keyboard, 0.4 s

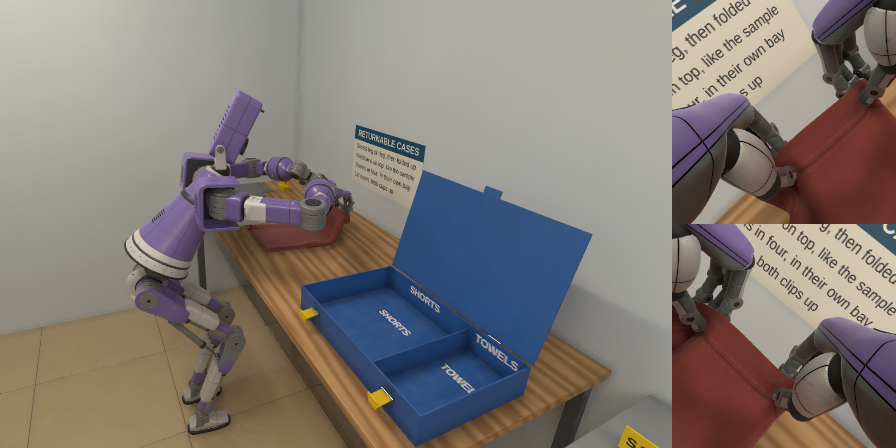R 72 635 1776, 26 94 21, 70 -33 63, 0, tips 17 47 121, 21 59 126, 4 56 124, -13 53 122. L 21 637 1883, 34 94 6, -93 34 -15, 0, tips 17 -44 122, 22 -58 126, 4 -55 124, -13 -51 122. Base. Camera 789, 2 37 93, 100 -6 0

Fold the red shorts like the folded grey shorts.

R> a8 r6 s4 i1 l2 L> a7 r7 s3 i1 l2
